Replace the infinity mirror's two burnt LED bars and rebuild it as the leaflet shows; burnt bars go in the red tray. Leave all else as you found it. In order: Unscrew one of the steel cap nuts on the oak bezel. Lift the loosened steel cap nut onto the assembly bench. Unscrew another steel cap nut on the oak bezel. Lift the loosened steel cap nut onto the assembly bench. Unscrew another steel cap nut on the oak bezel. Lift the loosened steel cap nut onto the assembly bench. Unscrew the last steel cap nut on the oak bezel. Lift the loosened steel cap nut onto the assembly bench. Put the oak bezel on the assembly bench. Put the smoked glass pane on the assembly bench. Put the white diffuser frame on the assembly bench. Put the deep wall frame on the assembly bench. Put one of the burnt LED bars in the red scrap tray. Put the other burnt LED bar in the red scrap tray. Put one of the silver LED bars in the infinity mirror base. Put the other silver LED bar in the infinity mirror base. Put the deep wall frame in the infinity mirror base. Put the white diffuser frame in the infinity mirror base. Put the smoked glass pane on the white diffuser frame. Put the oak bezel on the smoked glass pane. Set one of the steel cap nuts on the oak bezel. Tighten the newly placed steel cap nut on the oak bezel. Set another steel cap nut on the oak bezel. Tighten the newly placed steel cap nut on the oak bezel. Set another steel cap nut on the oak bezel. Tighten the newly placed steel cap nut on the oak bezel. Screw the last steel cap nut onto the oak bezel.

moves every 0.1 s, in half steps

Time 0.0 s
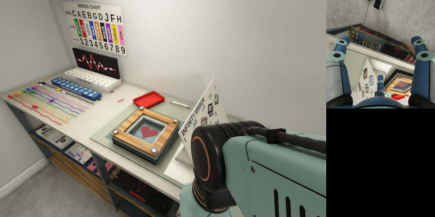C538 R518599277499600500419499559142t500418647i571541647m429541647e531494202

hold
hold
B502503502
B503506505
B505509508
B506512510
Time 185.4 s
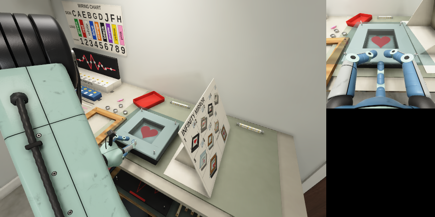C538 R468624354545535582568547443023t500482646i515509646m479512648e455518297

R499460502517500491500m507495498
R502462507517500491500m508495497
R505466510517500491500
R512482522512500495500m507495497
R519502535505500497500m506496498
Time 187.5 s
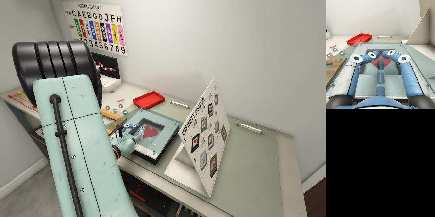C538 R477620370548511587573550453013t500489646i510506646m482510647e457529310

Rt500520487i474485479m532482478
Rt500524483i471483472m536479469
Rt500517489i478487481m526485479
Rt500513492i483489487m521488485
hold
Ri483490487
Rt500513492m520488485
hold
Rt500512493m520489486
Ri484490488
hold
Rm519489487
R499496498
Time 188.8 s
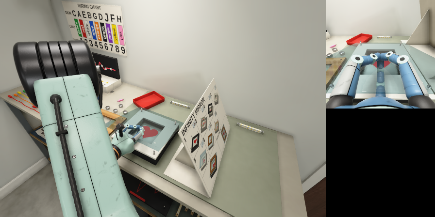C538 R477620370548511587573549453000t500494643i505503643m490506644e457528310

hold
Rt500511493i485491489
Rt500513492i483489487m521488485
Rt500514491i481489485m522487483
R501498498504500499500t500517488i478487481m526485479
R499494498509500497500t500517489m525485480
R499490496510500495500m526485480
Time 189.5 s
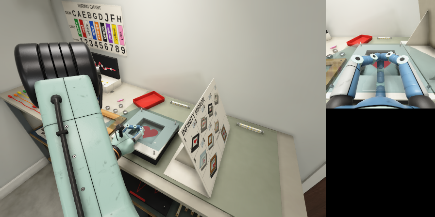C538 R477620370549508587574550454000t500494643i504503642m490506644e457530310

R497484495510500495500t500517489
R499480498507500496500
R499478498507500496500i479486482m526485480
R499482498
R499490498i479487482
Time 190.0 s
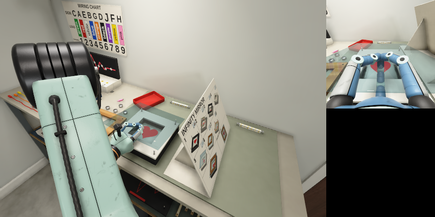C538 R476615369549502587575550457000t500495643i504504643m490506644e457529309

R500494500505500497500t500516490m525485481
R500496500i479487483
hold
Ri480487483m524486481
R494490498t500515490i480487484m524486482
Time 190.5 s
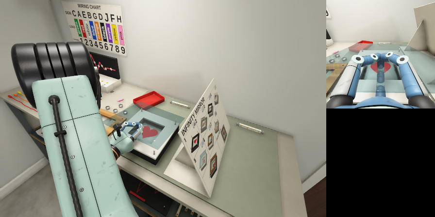C538 R476615369549501587575550458000t500495643i504504643m490506644e457529310

R484478499t500514491i481488485m523486483
R460476501503500497500
R432486503506498495500m523487483
R409498504i482488485m522487484
R399504504503498497500
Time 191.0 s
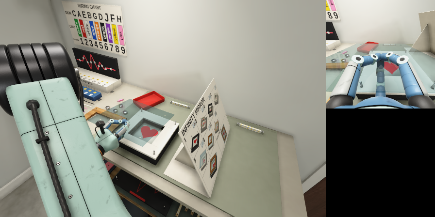C538 R460612370548499588577549459000t500495643i504504643m490506645e450528305

R397506503504496495500t500513491
R397504503506496495500i482488486
R397504503506496495500
R399506504t500514491i482488485
R399506504504496495500i481488485m523487483
